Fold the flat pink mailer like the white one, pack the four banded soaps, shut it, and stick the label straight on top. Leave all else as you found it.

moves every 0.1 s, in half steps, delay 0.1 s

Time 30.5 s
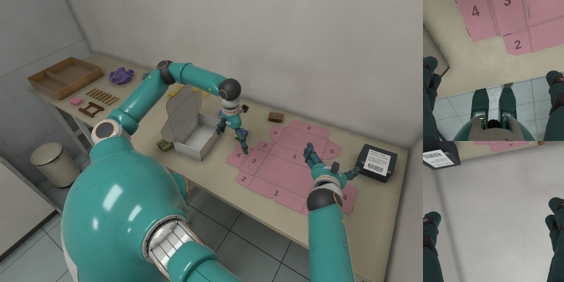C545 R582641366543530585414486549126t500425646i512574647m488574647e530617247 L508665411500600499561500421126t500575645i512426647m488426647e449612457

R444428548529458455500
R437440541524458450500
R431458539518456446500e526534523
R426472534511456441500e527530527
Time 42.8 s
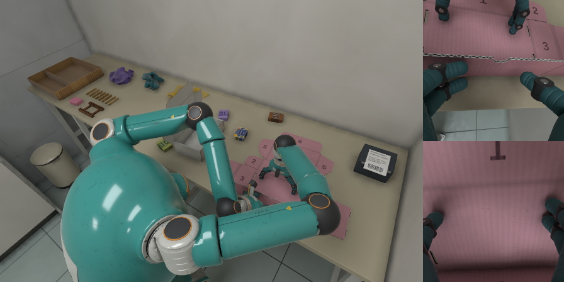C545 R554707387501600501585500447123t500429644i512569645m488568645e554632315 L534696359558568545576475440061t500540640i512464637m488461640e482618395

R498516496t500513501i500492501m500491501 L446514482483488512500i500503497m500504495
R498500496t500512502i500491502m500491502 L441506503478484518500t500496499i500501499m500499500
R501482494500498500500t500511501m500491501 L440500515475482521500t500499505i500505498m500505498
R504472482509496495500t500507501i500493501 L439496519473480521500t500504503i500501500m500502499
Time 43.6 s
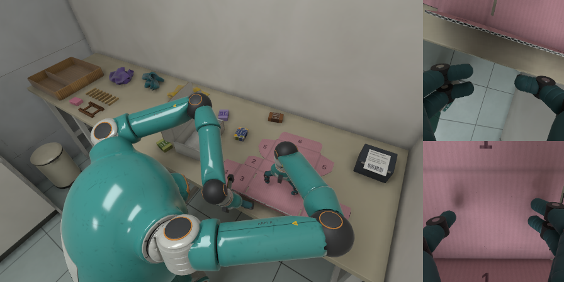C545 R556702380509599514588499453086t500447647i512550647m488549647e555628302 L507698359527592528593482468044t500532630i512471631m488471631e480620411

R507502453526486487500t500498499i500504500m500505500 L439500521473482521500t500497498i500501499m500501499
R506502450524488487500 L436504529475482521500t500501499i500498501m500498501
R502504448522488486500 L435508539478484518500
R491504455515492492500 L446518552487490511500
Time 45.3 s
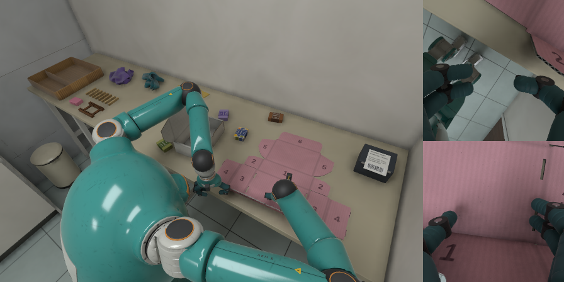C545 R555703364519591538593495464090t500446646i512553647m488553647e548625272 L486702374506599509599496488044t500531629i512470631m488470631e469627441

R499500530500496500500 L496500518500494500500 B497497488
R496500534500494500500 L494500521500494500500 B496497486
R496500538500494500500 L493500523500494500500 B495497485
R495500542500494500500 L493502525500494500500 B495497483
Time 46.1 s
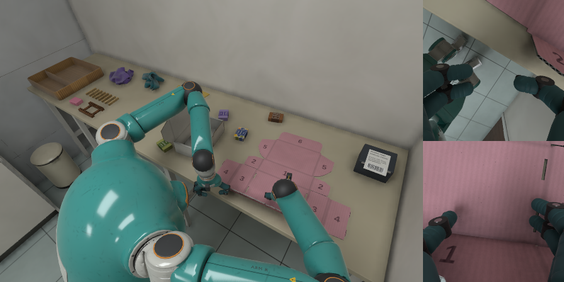C545 R555703364519591537593495464090t500446646i512553647m488553647e546629271 L486702374505599509599496488044t500531629i512470631m488470631e470627442

R494502556502492500500 L492500533500492500500 B494495478
R494502556502490500500 L490502535500490500500 B493495477
R493500558500490500500 L490502537500490500500 B493495477
R493498560500490500500 L490500535500490500500 B493495476
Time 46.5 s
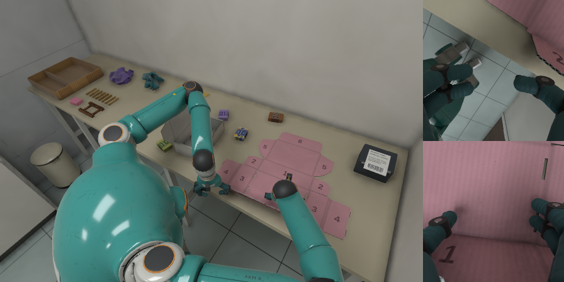C545 R555703364519591538593496464090t500446646i512553647m488553647e544632270 L486702374505600509599496488044t500531629i512470631m488470631e471627442

R493500560500490500500e508502555 L492500535500490500500 B493495476
R493502558500490500500 L492500537500490500500e473490527 B493495476
R493500558500492498500 L492500535500492500500 B493495477
R493498558500492498500 L492498533500492500500 B493495477
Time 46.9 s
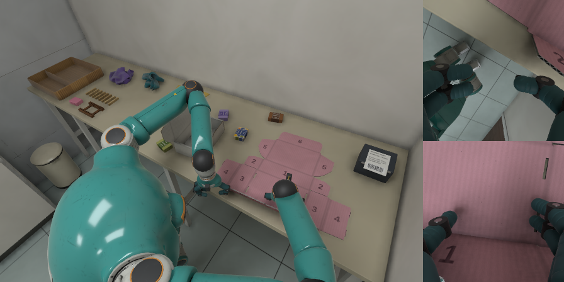C545 R555703364519591538593496464090t500446646i512553647m488553647e540633270 L486702375505600508599496488044t500531629i512470631m488470631e471626442

R494500556500492500500 L490500533500490500500 B493495478
R494502552500492500500 L492500533502490500500 B494496479
R494502550500492500500 L492500531502492500500 B494496480
R495500548500492500500 L492500531500494500500 B495496481
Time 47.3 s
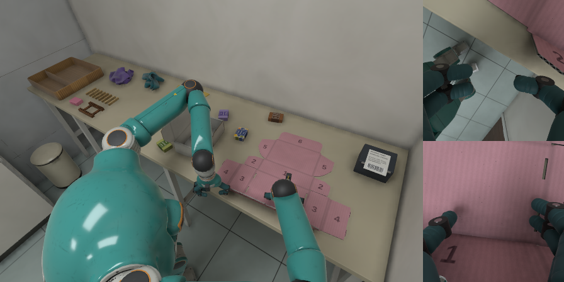C545 R555703364519591537593495463090t500446646i512553647m488553647e535635270 L486702374505599509599496488044t500531629i512470631m488470631e471625441

R495500544502492500500 L493500527500494500500 B495496482
R497500540502492500500 L495500524500494500500 B495496483
R496500536500494500500 L496502522500494500500 B495497485
R496498534500496500500 L496500520500494500500 B496497487
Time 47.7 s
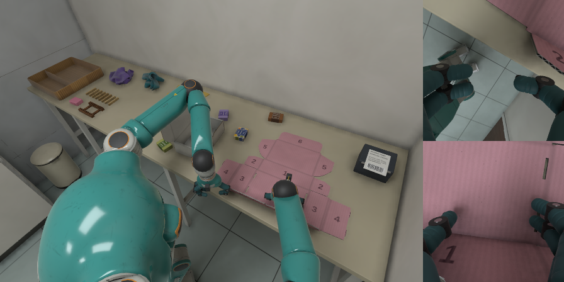C545 R555703363519591538593496464090t500446646i512553647m488553647e531637270 L486702374506599509599496487044t500531629i512470631m488470631e471625441

R497500530500496500500 L496500518500494500500 B497498488
R500502522500496500500 L496500516 B498498490
R500502518 L497500512500498500500 B498498493
R498500514500498500500 L499500508500498500500 B498499495
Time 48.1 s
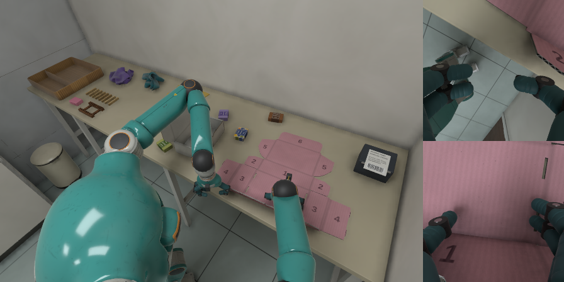C545 R555703363519591538593496464090t500446646i512553647m488553647e528637270 L486702374506599509599495487044t500531629i512470631m488470631e471625441

R497500508 L500500504 B499499496
R500500504
hold
L500500500
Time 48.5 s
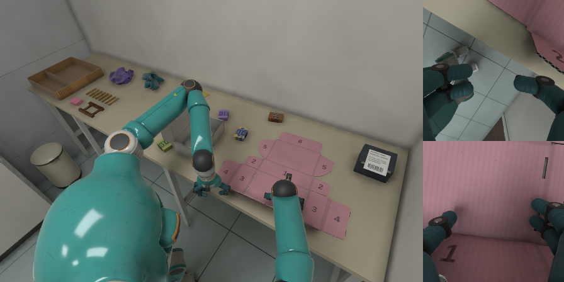C545 R555703363519591538593496463090t500446646i512553647m488553647e527638270 L486702374506599509599495487044t500531629i512470631m488470631e471625441

hold
hold
hold
hold
Le503478492
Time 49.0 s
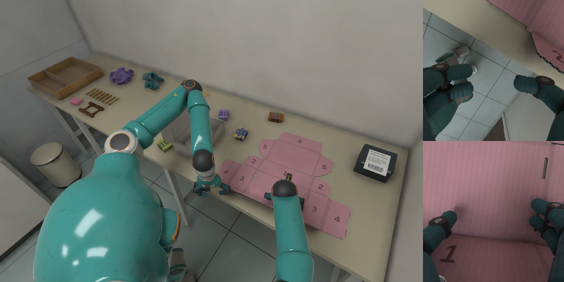C545 R555703363519591538593496463090t500446646i512553647m488553647e527638270 L486702374506599509599495487044t500531629i512470631m488470631e471625441

Le504454486
Le504444478
Le502440480
Le503442476
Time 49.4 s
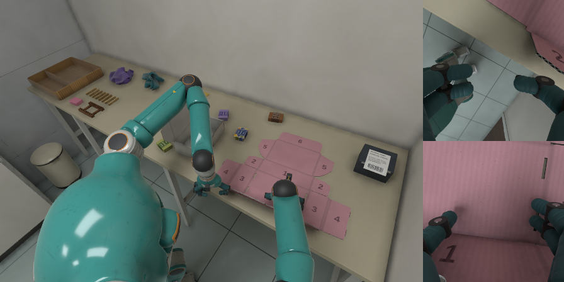C545 R555703363519591538593496463090t500446646i512553647m488553647e527637270 L486702374506599509599495487044t500531629i512470631m488470631e471616438

Le503446474
Le503444470
Le504444464
Re498494502 Le500444462
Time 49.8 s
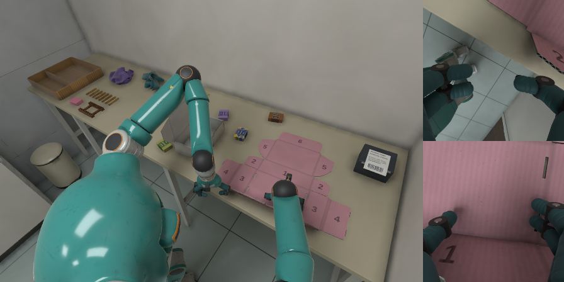C545 R555703363519591537593496463090t500446646i512553647m488553647e527638270 L486702374505599509599496487044t500531629i512470631m488470631e472604432

Le501462474
L500502500
hold
hold
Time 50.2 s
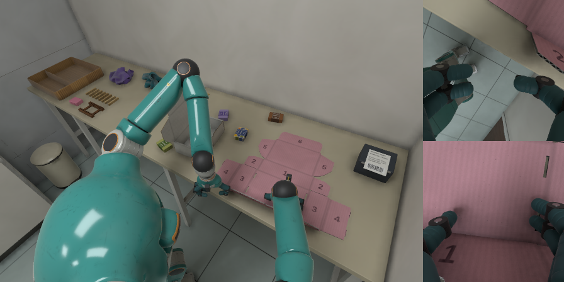C545 R555703363519591538593496463090t500446646i512553647m488553647e527638271 L486702374505599509599496487044t500531629i512470631m488470631e472597426

hold
R502514500500498500500 L503502494500498500500
R504528498500496500500 L505506491500496500500
R502532498500496500500 L505506492
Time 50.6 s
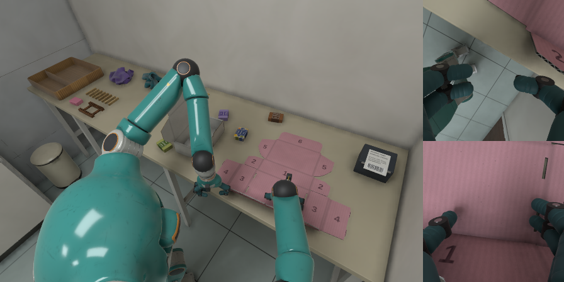C545 R555704363519591538593496464090t500446646i512553647m488553647e527638271 L486702374506599509599496488044t500531629i512470631m488470631e472597426

R500526500 L504502500500498500500
R498526500 L514500522498494500500
L528500539498488500500
R500526498 L528498539496476500500e473498527
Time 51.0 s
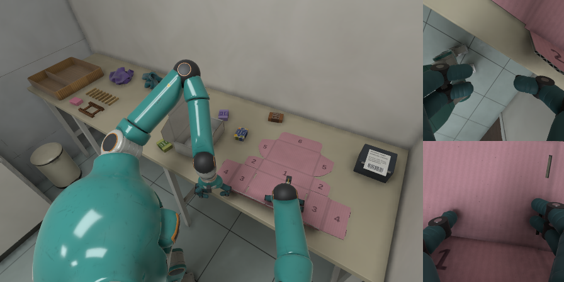C545 R556706363519590539594495465090t500446645i512553647m488554646e527640271 L487702374505599509599495491044t500531629i512470631m488470631e472597427

R500526498 L521496529496468500500
L522496521496464498500
Rm500499501 L524498519496462500500
L530498518496462500500
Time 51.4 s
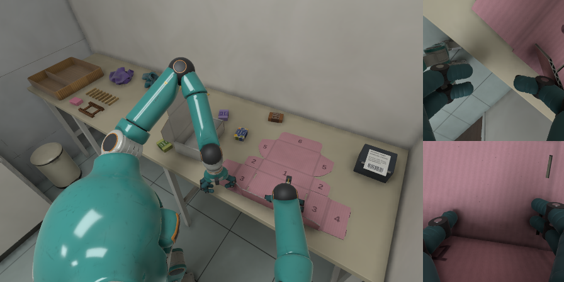C545 R556706363519590539594495465090t500446645i512553647m488554646e527640271 L492702381505600507599495512044t500531629i512470631m488470631e468598432

L537500514496464500500
L539502510496464500500
L543502507496464500500
L546502499496464500500t500501500e516500486
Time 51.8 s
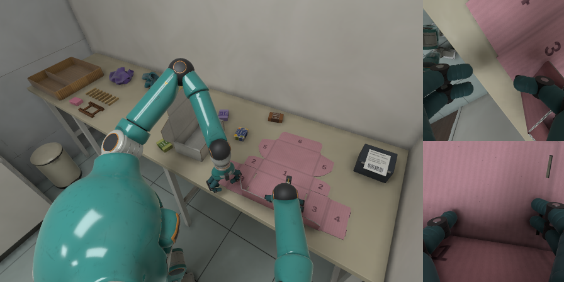C545 R556706363519590539594495465090t500446645i512553647m488554646e527640271 L499702383503600505592495540044t500531629i512470631m488470631e468600433

Rm500498501 L549502493496462500500
L548504489498462500500
L544504487498464498500
L540504484498464498500
